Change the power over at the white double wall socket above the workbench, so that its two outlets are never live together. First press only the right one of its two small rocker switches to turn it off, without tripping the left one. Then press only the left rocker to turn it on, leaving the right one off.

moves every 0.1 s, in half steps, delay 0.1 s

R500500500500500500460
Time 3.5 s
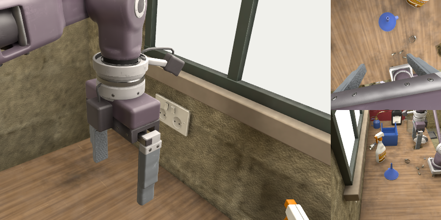C528 R492576338500600500568500427110e459521286

R503502509502500498460
R504504521505500493460
R507510542512500488500
R509514561518500481500
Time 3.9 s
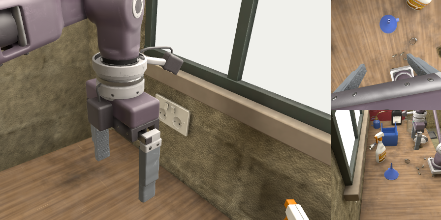C528 R493577342504600503568500427110e459521286

R515516578523500476500
R517516588527500472500
R518518595530500471460
R517518597530500469460
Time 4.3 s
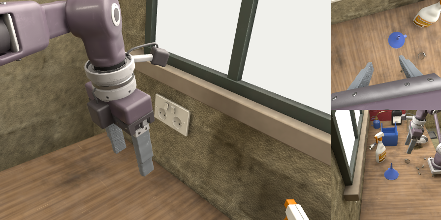C528 R496581359522596519568499426070e459521288

R517516597530500469460
R517514599530500469460
R517514597530500471466
R515514596530500471500
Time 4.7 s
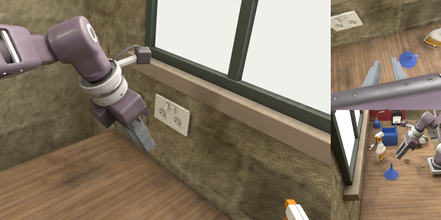C528 R500584378541584535567498426022e460521293

R515514596530498471500
R513514596530498469500
R512514594530498469500
R510514593530498471500
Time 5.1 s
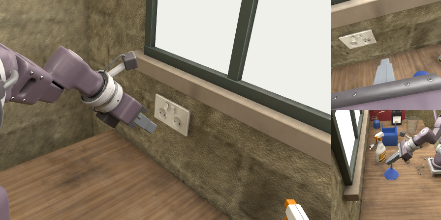C528 R503587397558565550566498425000e464522304

R512514594530498471500
R513512596530498471500
R512510590529498473500
R510508583527498474500
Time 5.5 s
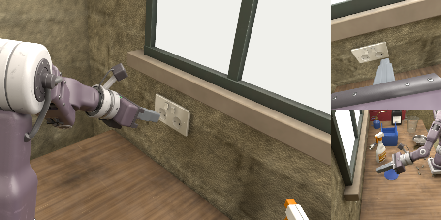C528 R506590416568542560566499425000e467528322

R508506567522498478500
R505504550517498483500
R503502529510498490500
R502500513
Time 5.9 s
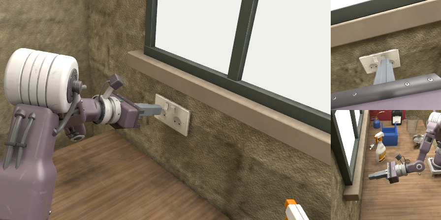C528 R507592426572527564567500426000e469535334

R502498502502500498500
hold
hold
R510512510
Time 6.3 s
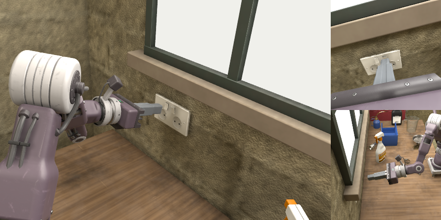C528 R507591427572526565567500426000e469535335

R522524524
R532534536
R535532541
R534522535
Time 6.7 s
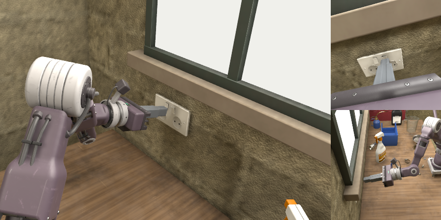C528 R513597433572526564567500425000e473540341

R528512527
R521502520
R516500515
hold
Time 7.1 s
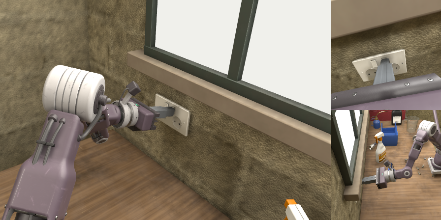C528 R517598437572526565567500426000e475543344

hold
R496500497
R483504491
R468512498
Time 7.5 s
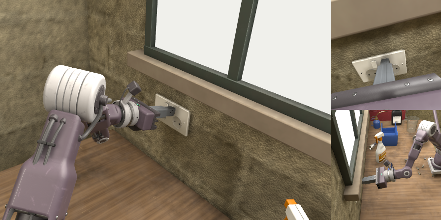C528 R516599436572526565567500426000e475543343

R463520512
R469520523
R484516523
R491508515
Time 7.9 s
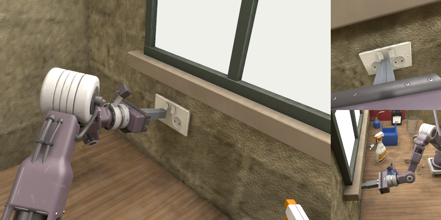C528 R510602440572526565567500426000e472546348

hold
hold
hold
R507500507
R514500513
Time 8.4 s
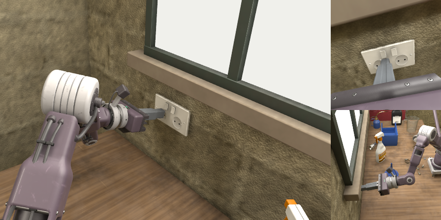C528 R510603441572526565567500426000e472547348

R518500515
R514502513
hold
hold
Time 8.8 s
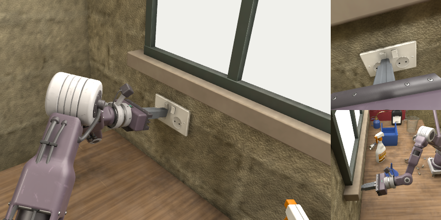C528 R512603442572526564567500426000e473548349

R496498497
R482496485500500500540
R465484469500498500540
R454472459500500500540e469464466
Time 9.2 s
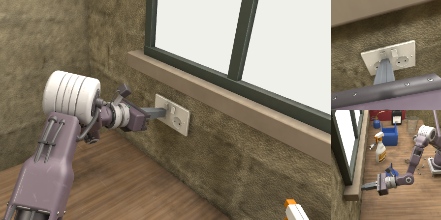C528 R508602439572526565567500426010e472545347

R450464452500500500540
R448464452500500500540
R455468457500500500540
R462472465498502500540
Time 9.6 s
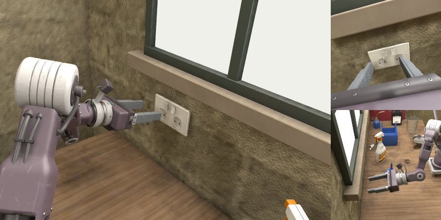C528 R498594430571525565568500426090e466538339

R472480475
R480486484
R491494492
hold
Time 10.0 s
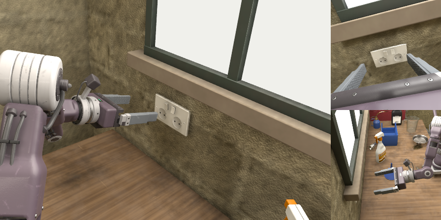C528 R494591427572526565567500426110e463535336

hold
hold
hold
hold
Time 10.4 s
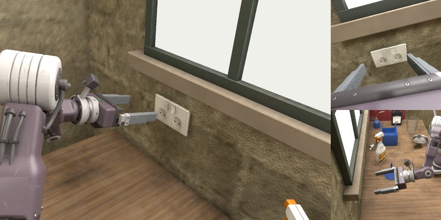C528 R494591426572526564567499426110e463535336

hold
hold
hold
hold
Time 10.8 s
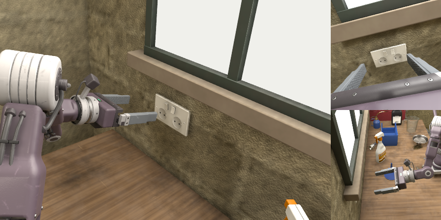C528 R494591426572526564567499426110e463535336

done
